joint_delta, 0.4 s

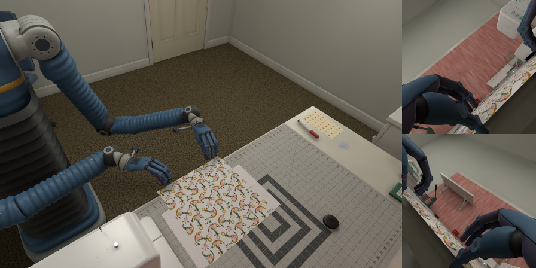R joints 51 -3 -90 93 -42 -64 83, 589 432 10, 71 39 -59, 49 33 81, 36, tips 15 16 144, 23 67 142, 6 67 142, -10 68 137. L joints 4 13 47 105 86 -60 -62, 589 648 12, 78 -19 -59, -58 13 -80, 36, tips 15 -16 145, 23 -67 142, 6 -66 142, -10 -68 137. Torso joints 313. Camera 1075 166 827, -53 47 -71, 61 79 7

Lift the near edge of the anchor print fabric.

R500501501503502499498500t500499500i500501500 L499501500503499500504501i500500500m500500500r500500500
